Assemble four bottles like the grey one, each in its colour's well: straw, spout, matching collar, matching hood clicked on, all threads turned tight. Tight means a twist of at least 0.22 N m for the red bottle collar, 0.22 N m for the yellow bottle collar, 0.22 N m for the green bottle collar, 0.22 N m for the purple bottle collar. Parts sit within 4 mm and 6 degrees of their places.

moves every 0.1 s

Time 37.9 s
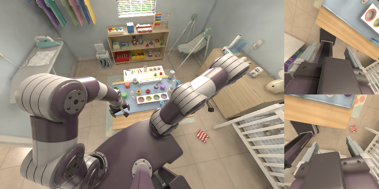C558 R603676328501600500586499551094e572557311 L464659310500600499587501550094e455543276

R499499499 L499500499
B499496496
B497486487
L501499500 B495472475
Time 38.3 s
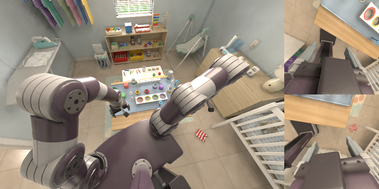C558 R604675329501600500586499551094e573558312 L466660311500600499587500550094e456543276

B492460464
B490451456
B489446451
B489446451
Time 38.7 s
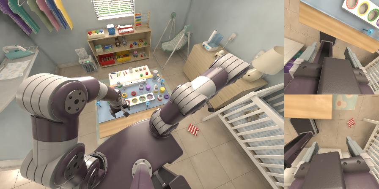C558 R603676328500600500586500551094e568558310 L464660310500600499587501550094e451543273

B489451455
B491459462
B494469471
B497483484
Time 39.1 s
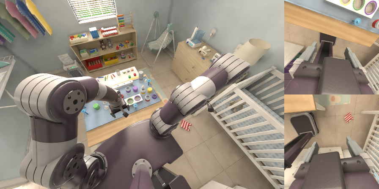C558 R602676328500600500586500551094e569557310 L463659310499600499587501550094e451543274

B503495490
B516502482
B532504465
B544503449
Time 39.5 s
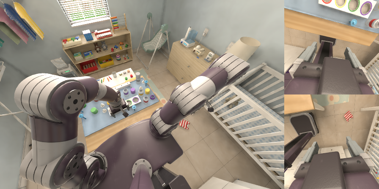C558 R602675330501600500586499550094e572557313 L464659312500600500587500550094e455543276

B551503441
B550503442
B543503450
B530502465
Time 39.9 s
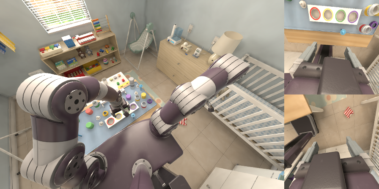C558 R604676327501600499586500551094e574558308 L465660310500600498587501550094e457543272

B513501484
hold
hold
hold
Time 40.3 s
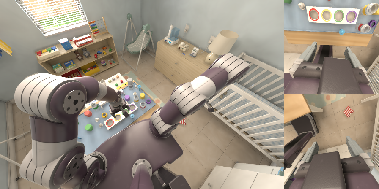C558 R602676329500600500586500551094e571557312 L464659311500600499587501550094e453543277

hold
hold
hold
hold
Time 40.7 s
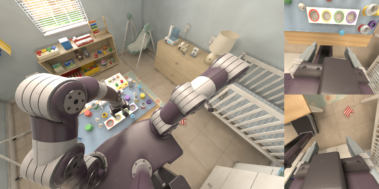C558 R603676328501600500586500551094e572557310 L464659310500600499587501550094e454543275

hold
hold
hold
R489501502 L491503504500503500500
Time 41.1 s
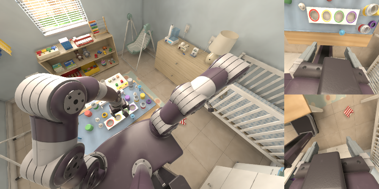C558 R602676328501600500586500550094e572557311 L464659311500600499587501549094e454543276

R477502505500500500476 L481507508500507500476
R463503508 L469512513500510500500
R453504510 L461516517500513500500
R446505510 L455518520500516500500
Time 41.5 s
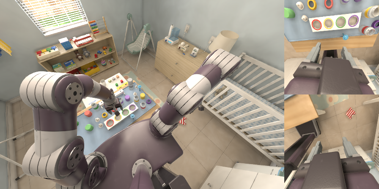C558 R587678332501600500586499550070e566556314 L451665316500600499594500535070e448546282

R445505511500501500500 L453519521500517501500
R444506512 L453519521501517501500
R443506512 L452519521501517501500
R443506511 L452518521501517501500
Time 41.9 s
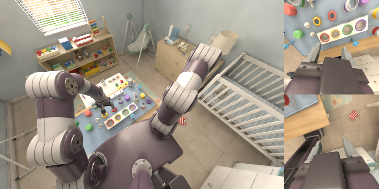C558 R563680337501600500587499550070e554555321 L432673325500600499599500510070e437554290

R443506511 L452518521501517501500
R444506511 L453519521501517501500
R444506511e460506513 L452519521500517501500e485515510
R444506511500500500500e458507510 L453519521500517501500e486514508
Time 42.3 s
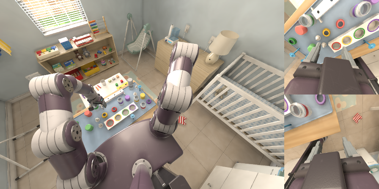C558 R541683342501600500587499550070e539556328 L413680334500600499599500486070e425564297

R443506512e457508508 L452519521500517500500e486515508
R443506511500501501500 L452520521500517500500e473532511
R442507510 L453521520500517500500
R442507511 L455521520501517501500
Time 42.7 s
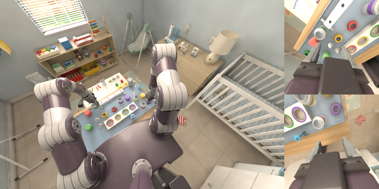C558 R518685347501600500587499549070e521559331 L395688343501600499592499462070e414577301

R442505512 L459519518501516501500
R443505511 L469518513501512501500
R443505511 L480515508501507501500
R443506511 L490508504501503501500
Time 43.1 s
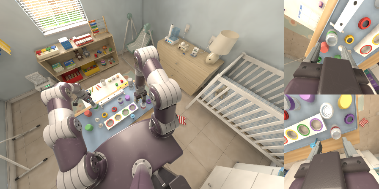C558 R495687352501600500587499549070e505562332 L384695348500600500586499448070e407590303

R443506512500500501500
R443506512500501501500
R443505511 L500500499500500500500
R443506511
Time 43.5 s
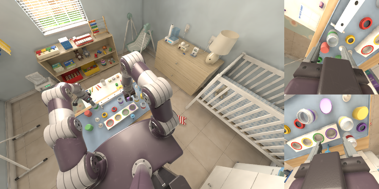C558 R471690357501600500588499548070e490569332 L383696348500600500585500448070e407591303

R444506511
R445508511
R449509510
R460510508
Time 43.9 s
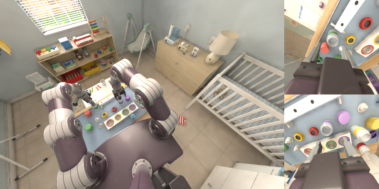C558 R450694362501600500588499548070e479579332 L383696348500600500585500448070e407591303

R473509505
R486505502 L500499499
hold
hold
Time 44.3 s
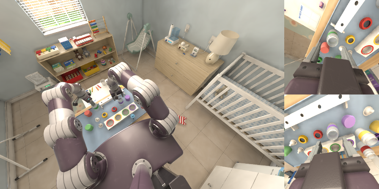C558 R445696363501600500588499548070e475584332 L384696348500600500585500448070e407591303

hold
hold
hold
R499500499
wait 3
R500499499
hold
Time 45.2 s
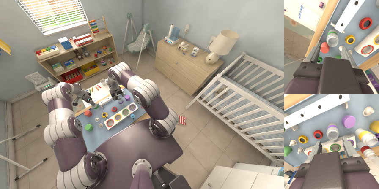C558 R445696363500600500588500548070e475584332 L384696348500600500585500448070e407591303

R500498498 L499499498
hold
hold
hold
R500509504 L502510500
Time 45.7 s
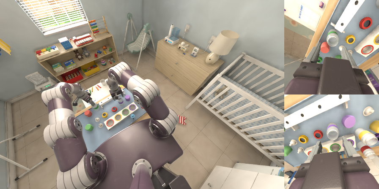C558 R445696363500600500588500548070e475583332 L383695348500600500585500448070e407591303

R500520508 L504521501
R500532508 L503532502
R500538504 L501537501
R500533500 L500533499
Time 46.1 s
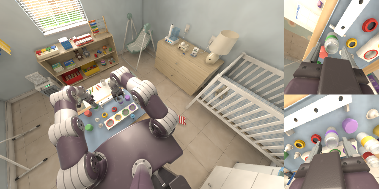C558 R446708366501600499588500548070e474594335 L385708349500600499585499448070e407601305

R500524499 L500524498
R500512499 L499512498
hold
hold
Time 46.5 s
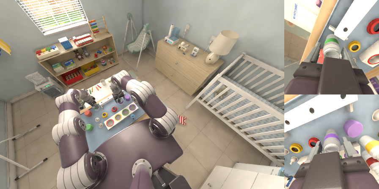C558 R446714366500600500588500548070e473600336 L385714348500600500585500448070e407607305

hold
R499499498500500500480 L500500499500500500480
R499499498
hold
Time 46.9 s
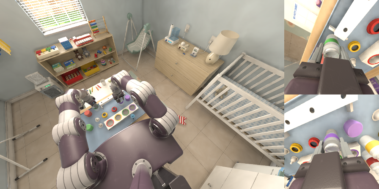C558 R446714366500600500588500548052e473600336 L385714349500600499585500448052e407608305

hold
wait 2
R501490498
R505479496
R516472489
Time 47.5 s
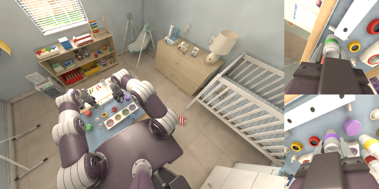C558 R447710365500600500588500548052e474596335 L385714348500600499585500448052e407608305

R529471482
R539474476
R544481473
R545487472
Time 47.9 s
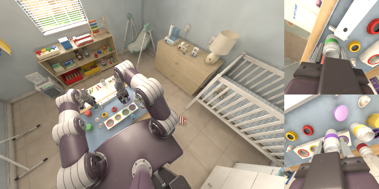C558 R461700357500600500588500548052e481580333 L385714349500600500585500448052e407608305

R543491474
R533497480
R521502486500501499500
R510503492
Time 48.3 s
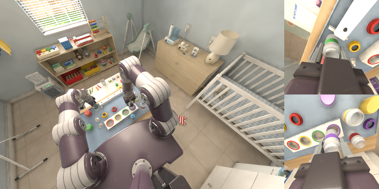C558 R474698349500600500588500548052e487574331 L385714349500600500585500448052e407608305

hold
hold
hold
hold
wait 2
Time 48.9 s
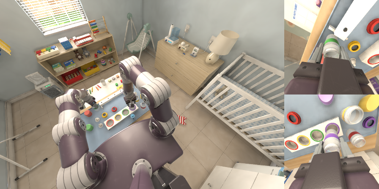C558 R476699348500600500588500547052e488574331 L385714349500600500585500448052e407608305

R500504504
R500509509
R500514508
R499516503
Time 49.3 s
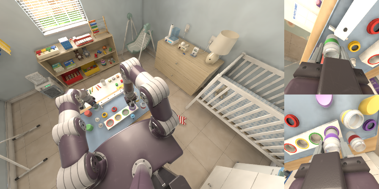C558 R476704351500600500588500547052e487578334 L385714348500600499585500448052e407608305

R499516500
R499515499
R500514499
R500512499
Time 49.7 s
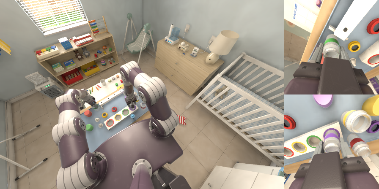C558 R476710351500600500588500547052e486584336 L385714349500600500585500448052e407608305

R500507499
hold
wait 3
R499500499
hold
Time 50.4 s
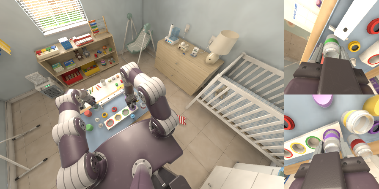C558 R476711351500600500588500547052e486586336 L385714349500600500585500448052e407608305

hold
R499500499500500500514 L500489499
L500477499
L499463500
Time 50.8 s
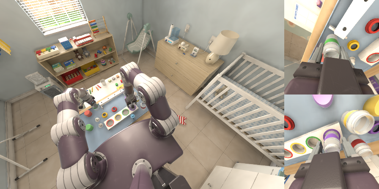C558 R476712351500600500588500547066e486586336 L385711349500600500585500448052e407603305

R500498499 L500454499
R500491499 L507450497
R500482498 L517455495
R500471498 L532467493
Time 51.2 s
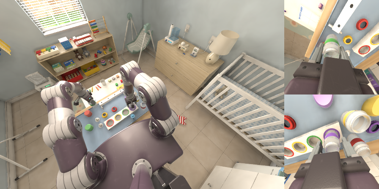C558 R476708351500600500588500547066e486583335 L388691348500600500585500448052e410586303

R502464498500500500504 L545481491
R511465499 L552494490
R522471498 L555502489500501499500
R534482498 L555507489
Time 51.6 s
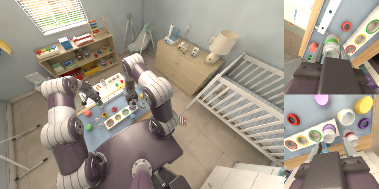C558 R481694351500600500588500547070e492570332 L408687344500600500585500448052e422575303

R543492497 L555509489500500499500
R545499496 L555510489
R541503497 L555509489
R530507497 L554509489
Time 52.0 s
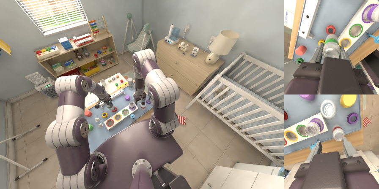C558 R498693349500600500588500547070e504567334 L431691340499600500585500448052e435574304

R519509498 L554510489
R509506499 L552511489
L548512490
L537512492
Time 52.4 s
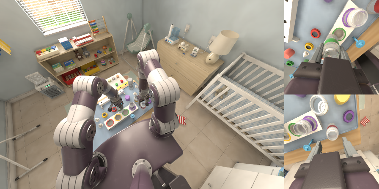C558 R503696349500600500588500547070e507569336 L452695335499600500585501448052e449575305

R499499499 L525512494
L512508497
hold
hold
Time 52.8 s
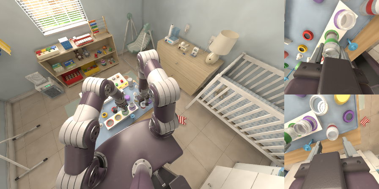C558 R503695349500600500588500547070e506569336 L459699334500600500585500448052e454578306

hold
hold
hold
hold
R499509503 L499508501
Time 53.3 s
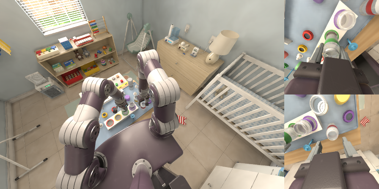C558 R503695349500600500588500547070e506569336 L459699334500600500585500448052e454578306

R499520507500499500500 L499517502
R499532507 L499521502
R499537504 L499520501
R500533500 L500518499
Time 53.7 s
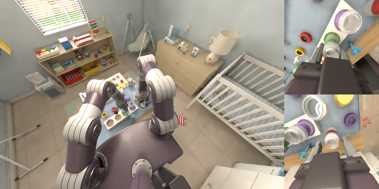C558 R503708352500600499588500548070e505581342 L459707335500600500585500448052e454585308

R500523499 L499516498
R499512498 L499509499
hold
L500500499
